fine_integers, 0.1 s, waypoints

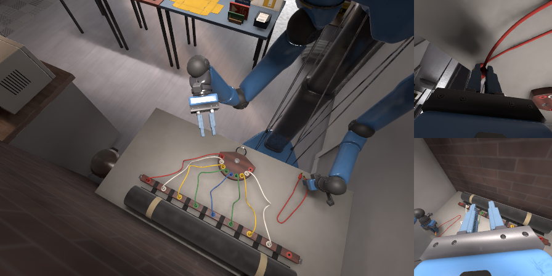R 513 -370 515, 74 52 -42, 57 -82 0, 27. L 350 129 73, -24 -13 -96, 57 -82 -3, 14. Base. Camera 771 -241 1080, -38 -20 -90, -44 90 -1
51297,-37012,51549,-22988,-7212,-14623,2668,35034,12912,7295,29160,9283,-4196,1444,0,0,0

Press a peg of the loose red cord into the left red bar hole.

51320,-36970,51549,-22984,-7266,-14636,2668,35326,12881,8342,28301,11415,-4039,43,-4,-25,1
